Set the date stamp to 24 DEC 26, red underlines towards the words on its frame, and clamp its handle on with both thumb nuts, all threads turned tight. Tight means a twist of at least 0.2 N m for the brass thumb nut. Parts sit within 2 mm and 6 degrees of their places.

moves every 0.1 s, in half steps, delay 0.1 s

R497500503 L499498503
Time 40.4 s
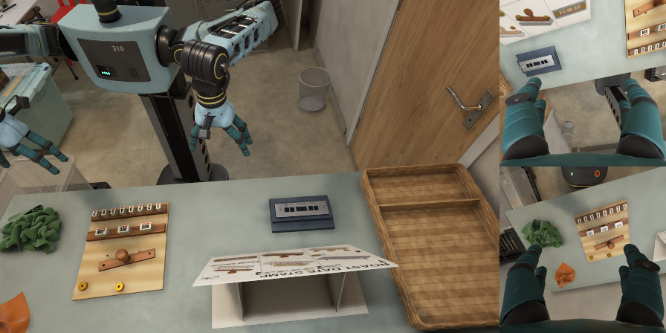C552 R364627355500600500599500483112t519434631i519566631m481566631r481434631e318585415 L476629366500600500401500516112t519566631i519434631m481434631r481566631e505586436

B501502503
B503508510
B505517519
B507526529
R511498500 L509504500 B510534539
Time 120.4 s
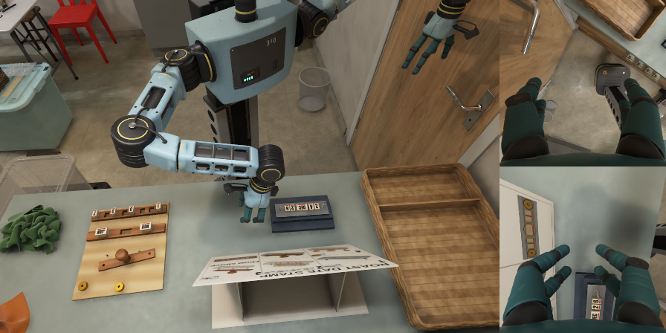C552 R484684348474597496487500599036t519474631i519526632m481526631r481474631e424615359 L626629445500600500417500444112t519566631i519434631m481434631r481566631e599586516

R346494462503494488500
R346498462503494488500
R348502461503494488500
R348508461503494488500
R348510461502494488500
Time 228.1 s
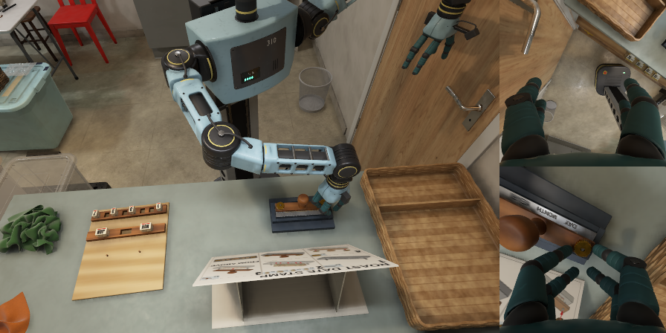C552 R551696359500600500582500557029t518477631i519523631m481515628r481485628e476629364 L626629445500600500417500444112t519566631i519434631m481434631r481566631e599586516

R509498520500356500500t501500500m500506502r500494502
R505498522500350500500m500505502r500495502
R501500523500348500500m500504501r500496501
R497500523500348500500
R492500523500348500500
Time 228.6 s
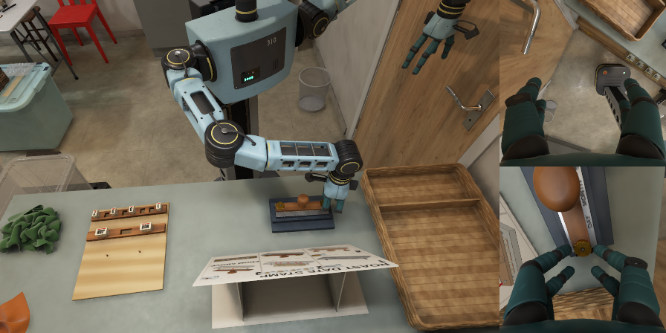C552 R553696363500600500500500600030t519477631i519523631m481522631r481478631e477628365 L626629445500600500417500444112t519566631i519434631m481434631r481566631e599586516

R488498523500348500500
R485498520500348500500
R480498515500348500500t500503499i500495499m500495499r500505499
R477498512500348500500t500502500i500498500m500498500r500502500
R475498509500348500500t500502500i500496499m500496499r500504499
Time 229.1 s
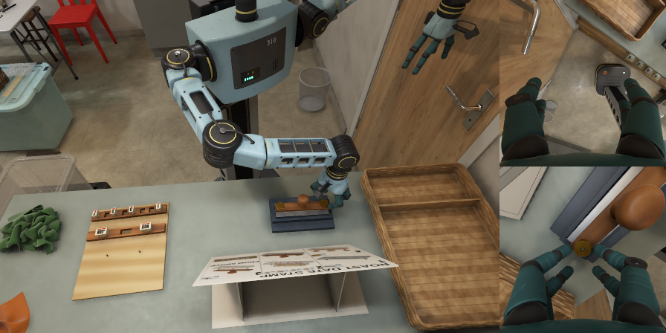C552 R551696367500600500415500553026t519478630i519521630m481521630r481479631e475627364 L626629445500600500417500444112t519566631i519434631m481434631r481566631e599586516

R476498504500356500500t500498501i500501501m500501501r500499501
R481500502500394500500t500502499i500496499m500496499r500504499
R487500501500438500500t500500501i500501501m500501501r500499501
hold
Rt500499501i500502501
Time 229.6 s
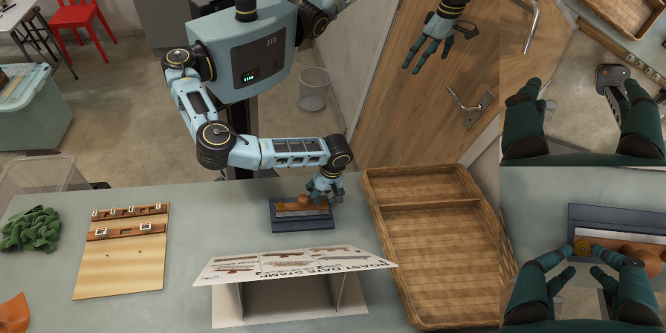C552 R548696368500600500402500479024t519479631i519520631m481519631r481481631e472626362 L626629445500600500417500444112t519566631i519434631m481434631r481566631e599586516

hold
Rm500501500r500499500
Rt500506500i500495500m500495500r500506500
Rr500506500
Rt500506500i500494500m500495500
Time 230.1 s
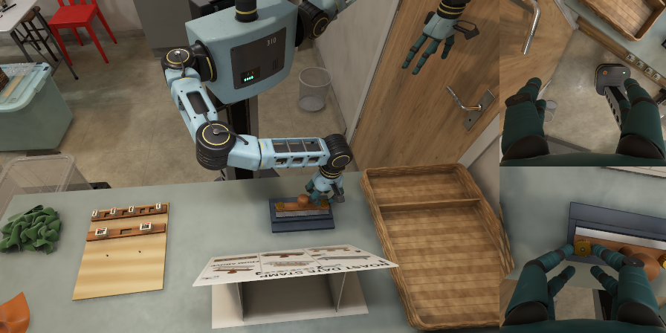C552 R548696368500600500403500478022t519481632i519519632m481517631r481483631e472626362 L626629445500600500417500444112t519566631i519434631m481434631r481566631e599586516

Rt500500499i500500499m500495500r500506500
Rm500495500r500506500
Rm500495500
Rt500509498i500488497m500492497r500508497
Rt500520492i500472488m500478487r500522487
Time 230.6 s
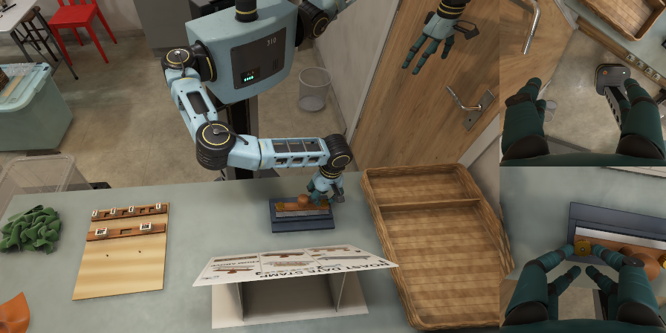C552 R548696368500600500403500478022t519481631i519519631m481510631r481491631e472626362 L626629445500600500417500444112t519566631i519434631m481434631r481566631e599586516

Rt500529485i500460476m500467476r500533475
Rt500530484i500459473m500469476r500531475
Rt500520490i500469481m500473481r500527480
Rt500521489i500468479m500472480r500528479
Rt500522488i500467478m500471479r500529478
Ri500466477m500470478r500530477
Rt500523487i500465476m500470477r500530476
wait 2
R498504501503508501500
R501504502502522499500
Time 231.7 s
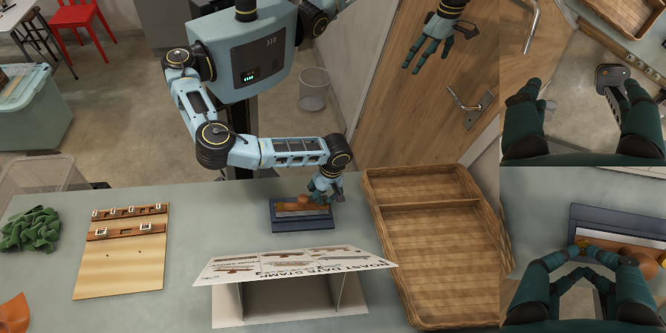C552 R548695368500600499403500478007t519489629i519512629m481505628r481496628e472626362 L626629445500600500417500444112t519566631i519434631m481434631r481566631e599586516

R503504501502538499500
R503504503502546499500
R505504502502552499500
R505504502502552499500
R505504502500554500500
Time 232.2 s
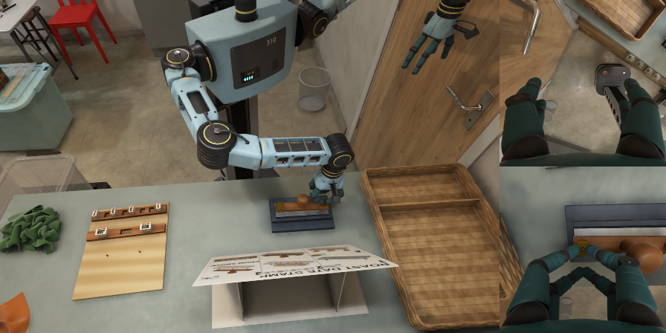C552 R549695368500600500400500502007t519488629i519512629m481505628r481496628e473626363 L626629445500600500417500444112t519566631i519434631m481434631r481566631e599586516

R504504500500554500500
R506504499502554499500
R506504499502554499500
R504504500502548499500
R503504501502538499500
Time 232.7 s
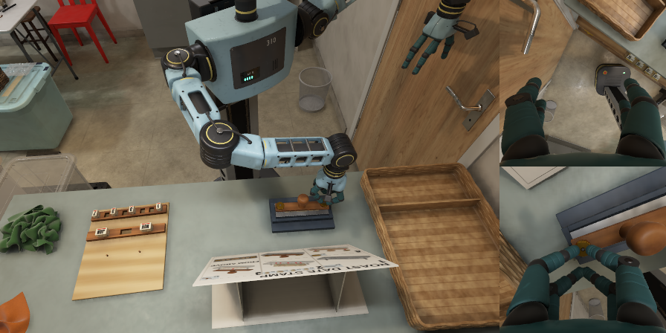C552 R550695367500600500407500536008t518488629i519512629m481505628r481496628e475627364 L626629445500600500417500444112t519566631i519434631m481434631r481566631e599586516

R503504501502528499500
R501504502500522500500
R496498502500496500500
hold
R496498502
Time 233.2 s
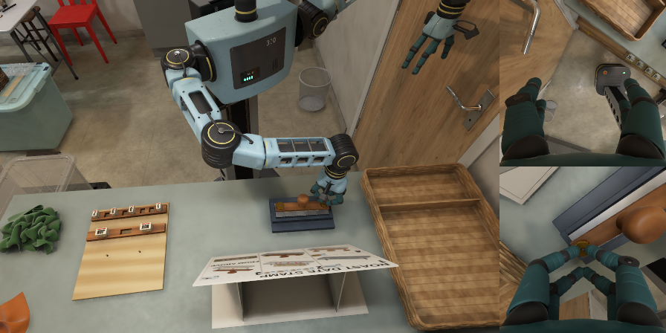C552 R551695367500600500412500548008t518488629i519512629m481505628r481496628e475627364 L626629445500600500417500444112t519566631i519434631m481434631r481566631e599586516

hold
hold
R498500501499508498500
R499502498499518498500
R501502497499524498500
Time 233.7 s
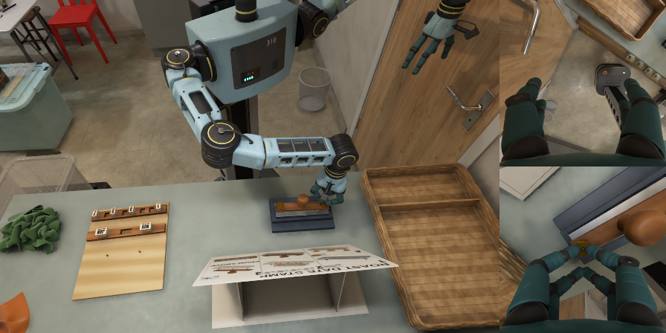C552 R551695367500600500411500546008t519488629i519512629m481505628r481496628e475627364 L626629445500600500417500444112t519566631i519434631m481434631r481566631e599586516

R501502497501528497500
R502502499501528497500
R502502499501528497500
R502502499500522500500
hold
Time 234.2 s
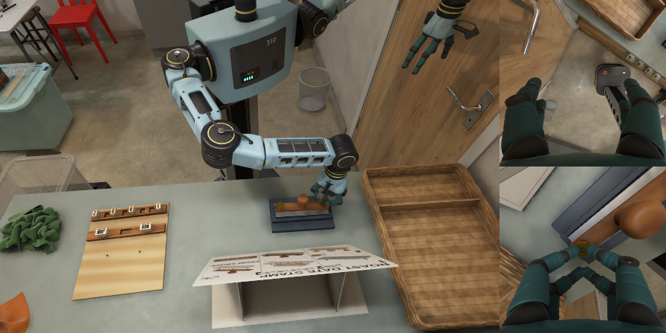C552 R551695366500600500420500561008t518488629i519512629m481505628r481496628e476627364 L626629445500600500417500444112t519566631i519434631m481434631r481566631e599586516

hold
hold
hold
R496500502501488497500
R494500502501478497500t501523487i500465476r500530477
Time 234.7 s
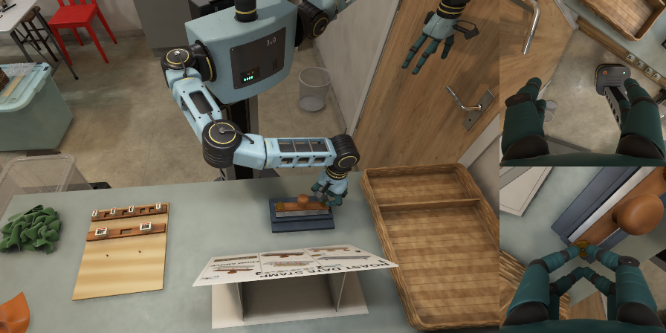C552 R551695366500600500422500563008t518488629i519512630m481505628r481496628e476627364 L626629445500600500417500444112t519566631i519434631m481434631r481566631e599586516

R494500502501478497500t501516492i500474484m500479486r500520486
Rt501501499i500494496m500500498r500499498
R496500500t500490502i500509501m500516503r500483503
Rt500487502i500512502m500518503r500482503
R497500499500498500500t500486503i500514503m500515503
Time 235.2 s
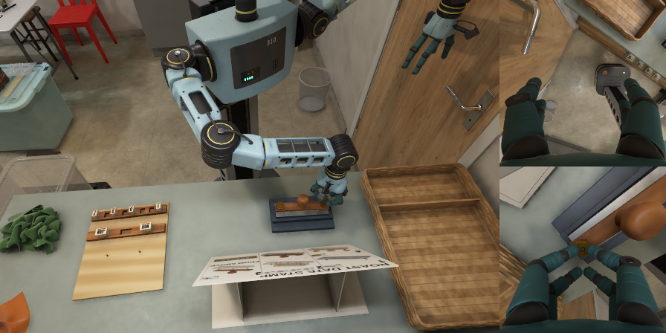C552 R551695367501600500416500555020t519481630i519517630m481516630r481485630e475627364 L626629445500600500417500444112t519566631i519434631m481434631r481566631e599586516

Rt500493501
Rt500499500i500503500
R496498502i500499499
hold
Rt500501500i500499500
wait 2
R498482501t500498500i500501500m500502500r500497500
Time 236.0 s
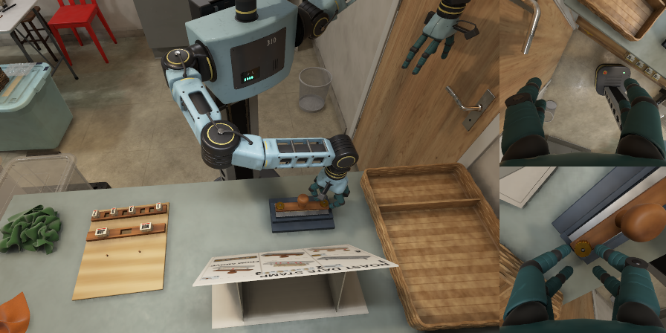C552 R551695367500600500416500554032t519476631i519524631m481523631r481477631e475627364 L626629445500600500417500444112t519566631i519434631m481434631r481566631e599586516

R496466502500496500500
R486446504500470500500t500499500m500502500r500498500
R473436503500438500500i500501500
R453442503500402500500
R437452501500376500500
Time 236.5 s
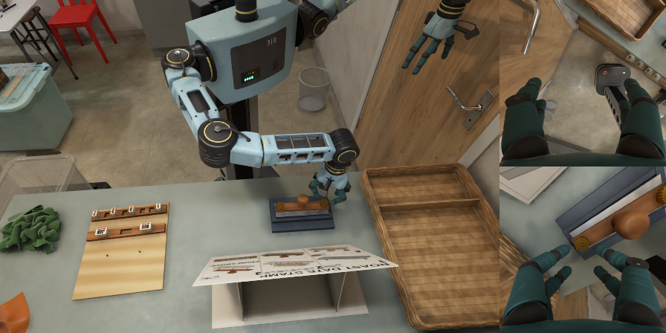C552 R549687367500600500408500538034t519475631i519525631m481525631r481475631e472623362 L626629445500600500417500444112t519566631i519434631m481434631r481566631e599586516

R425468498500358500500
R420478496501350502500
R422488490501348502500
R425492487501348502500
R429496483501348502500
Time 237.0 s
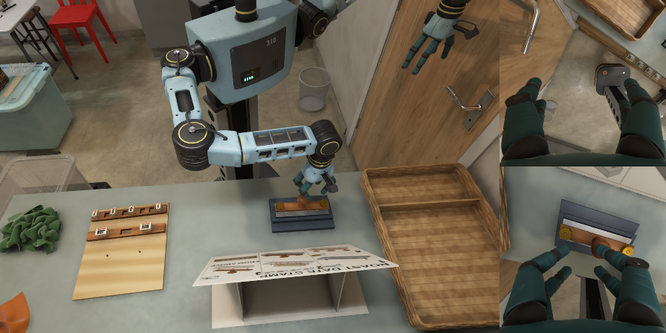C552 R536682366501600500415500447035t519475631i519525631m481525631r481475631e458620357 L626629445500600500417500444112t519566631i519434631m481434631r481566631e599586516

R432498479501350502500
R438500477501348502500
R441502475501348502500
R446504476501348502500e451492497
R448506477501348502500
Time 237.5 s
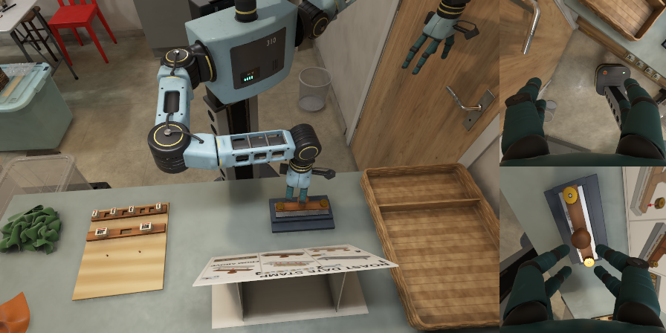C552 R523682362500600500500500400035t519475631i519525631m481525631r481475631e446620356 L626629445500600500417500444112t519566631i519434631m481434631r481566631e599586516

R451510478501348502500
R454516481501350502500
R462528484501354502500
R470540487500366500500
R482546493500400500500
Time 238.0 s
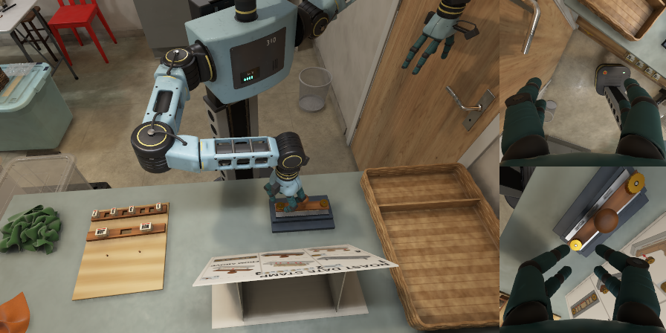C552 R515685358499600500585500447035t519475631i519525631m481525631r481475631e439620356 L626629445500600500417500444112t519566631i519434631m481434631r481566631e599586516

R489546496500438500500
R496534500500470500500
hold
R498506501500496500500
hold
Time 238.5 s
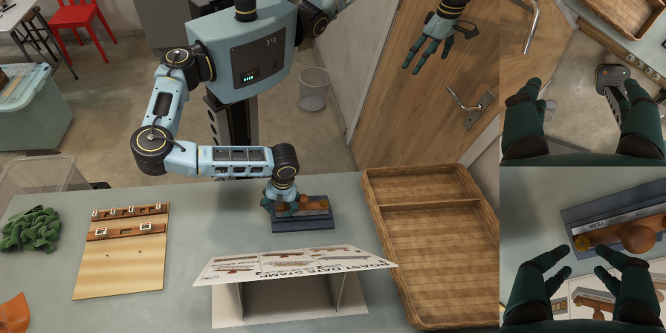C552 R514692357499600500598500480035t519475631i519525631m481525631r481475631e438622356 L626629445500600500417500444112t519566631i519434631m481434631r481566631e599586516

hold
hold
R498506501t500503499i500496499m500497499r500503499
R496514502t500506498i500491498m500492498r500509498
R496520502t500502500i500497500m500498500r500503500
R496522502t500499501i500502501m500501501r500499501
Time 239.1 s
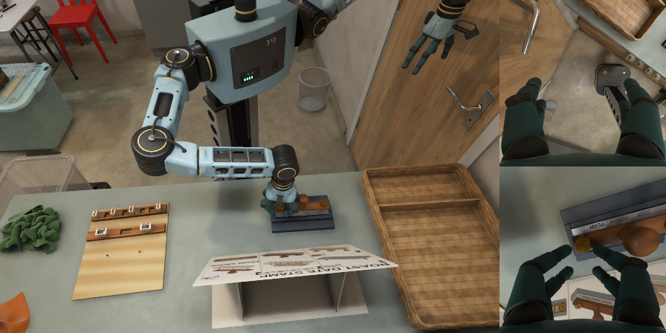C552 R513694357499600500598501481025t519479630i519520630m481521630r481480630e439623356 L626629445500600500417500444112t519566631i519434631m481434631r481566631e599586516

Rt500497501r500496501
hold
hold
Rm500501500
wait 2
R498500501t500505500i500495500m500495500r500505500
hold
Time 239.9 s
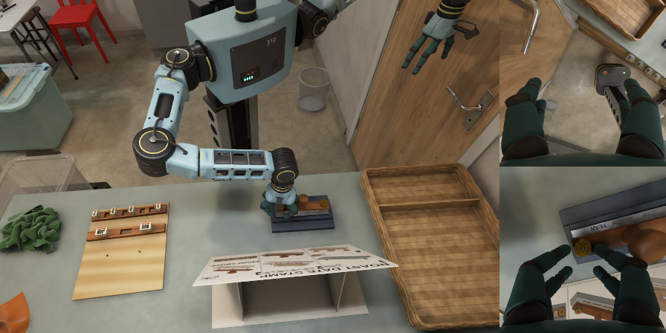C552 R513696357499600500598501481032t519476631i519524631m481524631r481476631e439624357 L626629445500600500417500444112t519566631i519434631m481434631r481566631e599586516

Rt500505500i500495500m500495500
Rt500505500i500495500m500495500r500505500
Rt500505500i500497500m500495500r500505500
Rt500499500i500500499m500495500
Ri500500499m500495500r500505500
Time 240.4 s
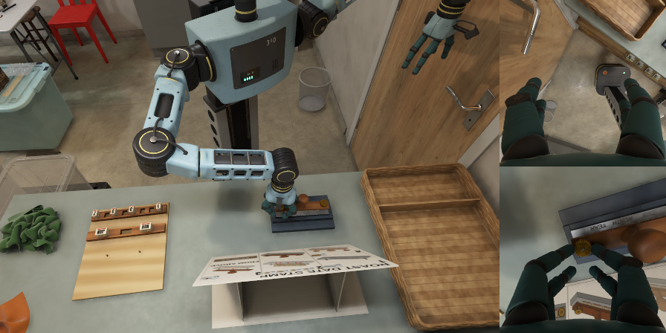C552 R513696357499600500598501481021t519482632i519519632m481516631r481484631e439624357 L626629445500600500417500444112t519566631i519434631m481434631r481566631e599586516

Rm500495500r500505500
Rm500496500
Rt500506499i500492498m500493498r500506498
Rt500517494i500476490m500478489r500521489
Rt500526487i500463479m500467477r500533477
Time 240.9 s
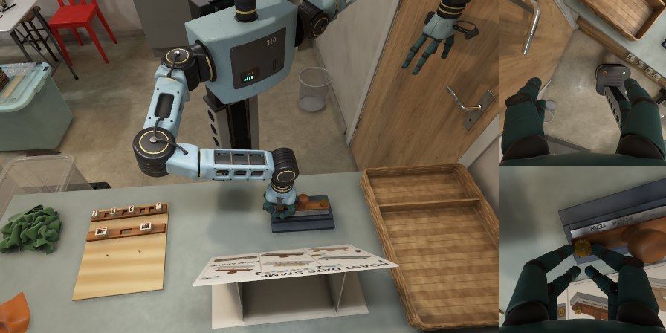C552 R513696357499600500598501480020t519482631i519518631m481508630r481491630e439624357 L626629445500600500417500444112t519566631i519434631m481434631r481566631e599586516

Rt500527485i500460474m500468475r500532475
Rt500520489i500470481m500471478r500530479
Rt500521489i500469480m500470478r500530479
Rt500522488i500468478m500470476r500531477
Ri500467477m500469475r500531476
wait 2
R496504502500508500500
R494504502500522500500
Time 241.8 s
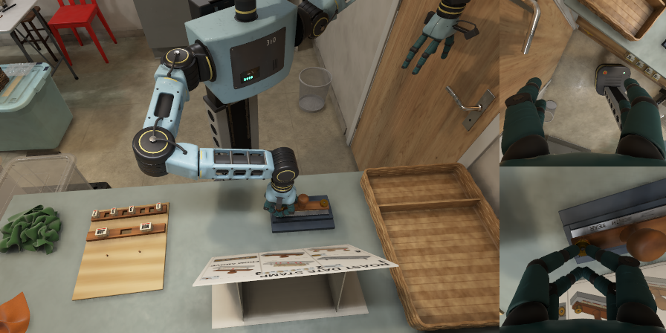C552 R514695357500600500598500480007t519488629i519511629m481504628r481495628e439624357 L626629445500600500417500444112t519566631i519434631m481434631r481566631e599586516

R490504502500538500500
R490504502500546500500
R489504505498552501500
R489504505498552501500e500498500
R489504505498548501500
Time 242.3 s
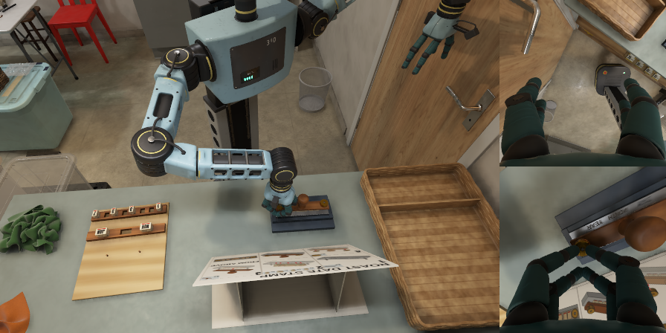C552 R512695358500600500590500457007t518488629i519511629m481504628r481495628e437624357 L626629445500600500417500444112t519566631i519434631m481434631r481566631e599586516

R491504504500538500500
R493504503500528500500
R494504502501522502500
R494504502501520502500
R494504502501520502500
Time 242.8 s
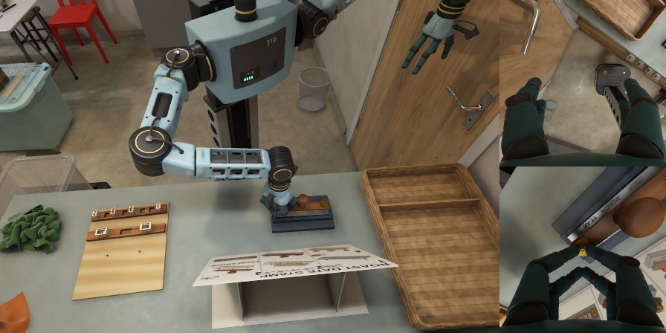C552 R512695358500600500579500438008t518488629i519512629m481504628r481495628e437624357 L626629445500600500417500444112t519566631i519434631m481434631r481566631e599586516

R498500501500500500500
hold
hold
hold
hold
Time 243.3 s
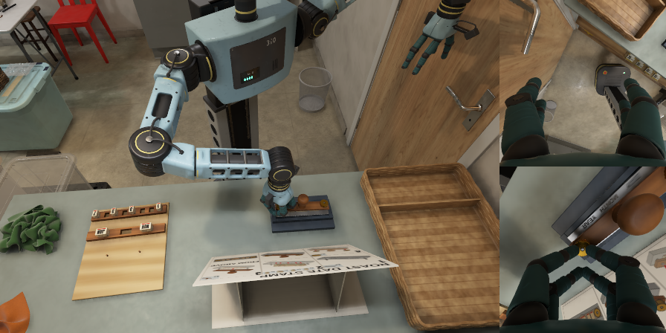C552 R512695358500600500578500437008t518488629i519512629m481504628r481495628e437624357 L626629445500600500417500444112t519566631i519434631m481434631r481566631e599586516

R498500501500502500500
R496502502500508500500
R496502502500516500500
R495502504500524500500
R495502504500528500500
R493502505500530500500
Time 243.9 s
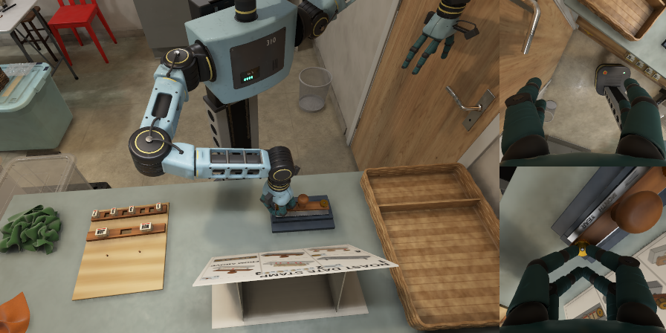C552 R511695358500600500573500431008t518488629i519512629m481504628r481495628e436624357 L626629445500600500417500444112t519566631i519434631m481434631r481566631e599586516

R495502504500528500500
R495502504498522501500
hold
R496502502
hold
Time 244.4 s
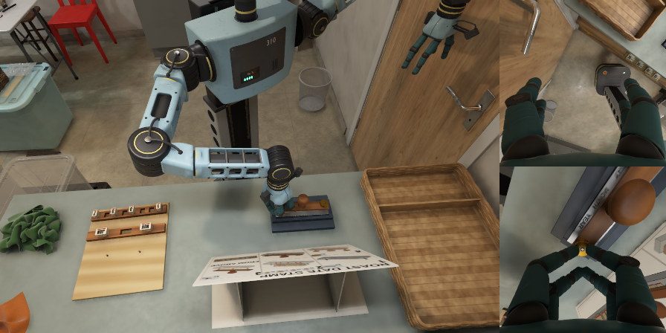C552 R511695359500600500563500422008t518488629i519512629m481504628r481495628e436624357 L626629445500600500417500444112t519566631i519434631m481434631r481566631e599586516

R498502501500502500500
hold
R498502501500500500500
R497502499500490500500
R499500498500480500500i500466477m500469476
R499500498500480500500t501515492i500475485m500479485r500522485
R500500500t500501499i500494497m500500498r500500498
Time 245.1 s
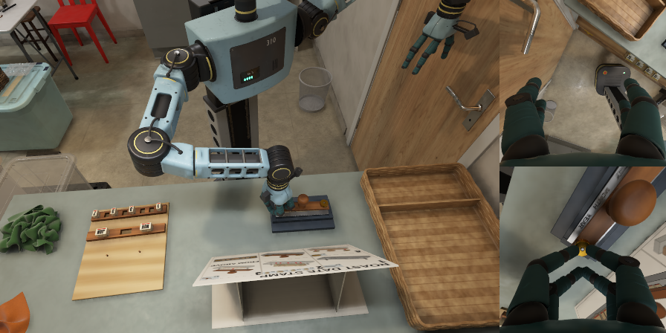C552 R511695358500600500567500426008t519488629i519512629m481504628r481495628e436624357 L626629445500600500417500444112t519566631i519434631m481434631r481566631e599586516

Rt500490502i500510502m500517503r500484503
Rt500488502i500513502m500518503r500482503
R499500503500498500500t500487503i500515503
hold
Rt500499500i500503500
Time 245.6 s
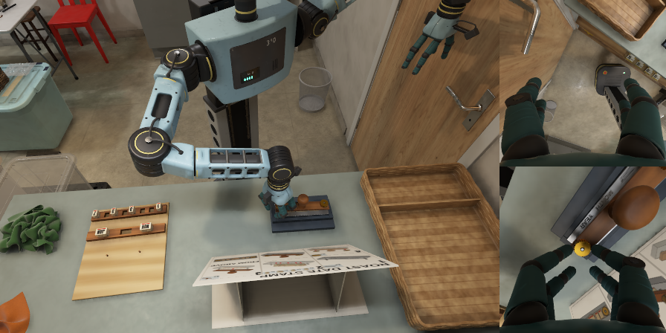C552 R511695358500600500570500429032t519476631i519523631m481521631r481478631e436624357 L626629445500600500417500444112t519566631i519434631m481434631r481566631e599586516

Ri500499500
Rm500501500
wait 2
R496486502t500496500i500504500m500505500r500495500
R496470502
R496446502
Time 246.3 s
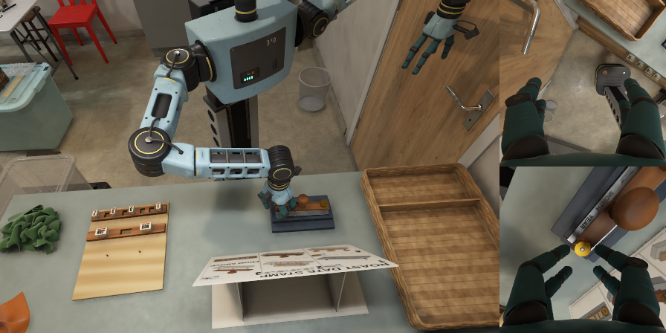C552 R511694359500600500570500429037t519473631i519526631m481526631r481474631e436624357 L626629445500600500417500444112t519566631i519434631m481434631r481566631e599586516

R494426502
R488410507
R477400517
R465396526
R459398531
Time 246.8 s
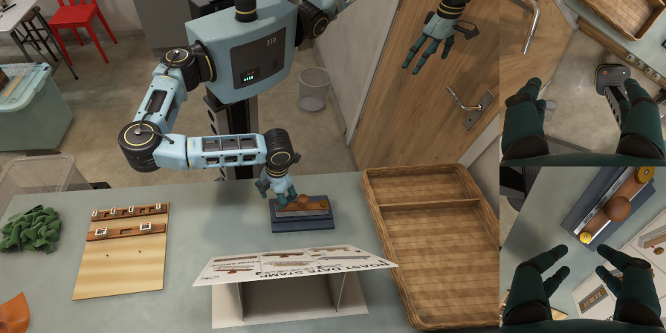C552 R509677360500600500570499429040t519472631i519528631m481528631r481472631e432618357 L626629445500600500417500444112t519566631i519434631m481434631r481566631e599586516

R463416529
R469440524
R480464515
hold
hold
